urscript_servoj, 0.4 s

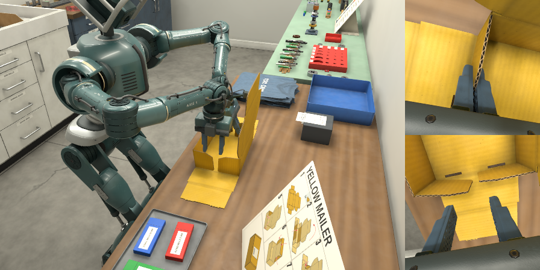R joints 98 35 -98 99 96 -86 -29, 465 -133 114, 0 1 -100, 100 4 0, 44. L joints 99 34 -118 112 60 -64 90, 490 129 36, 44 1 -90, 3 -100 0, 2. Torso joints 313. Base. Camera 737 -983 746, -29 79 -54, 94 34 0
servoj([1.7042, 0.6173, -1.7020, 1.7283, 1.6743, -1.4974, -0.5122]) # right
rq_move(154) # right
servoj([1.7346, 0.5998, -2.0530, 1.9620, 1.0463, -1.1100, 1.5783]) # left
rq_move(250) # left
set_torso([0.313])
set_base([0.000, 0.000, 0.0000])

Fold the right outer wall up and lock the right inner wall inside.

servoj([1.6723, 0.8480, -1.7597, 1.7236, 1.6220, -1.4614, -0.8114]) # right
rq_move(195) # right
servoj([1.7226, 0.5977, -2.0577, 1.9448, 1.0616, -1.0954, 1.5602]) # left
rq_move(255) # left
set_base([0.000, 0.000, 0.0001])
